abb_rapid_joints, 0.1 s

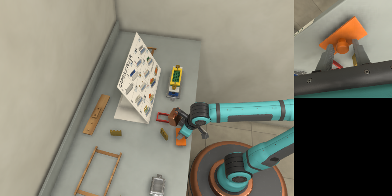R joints 9 -31 132 -8 63 27, 395 -79 43, 24 -16 -96, 55 84 0, 41. Base. Camera 614 620 1185, -4 -64 -77, -100 6 1
MoveAbsJ [8.9,-30.6,132.4,-7.7,62.9,27.1], vmax, fine, tool0;
g_MoveTo 40.8;
Set_base [0.0,0.0,0.0];

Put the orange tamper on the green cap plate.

MoveAbsJ [8.8,-30.9,132.6,-8.0,62.7,27.3], vmax, fine, tool0;
g_MoveTo 14.8;
Set_base [0.0,0.2,0.0];
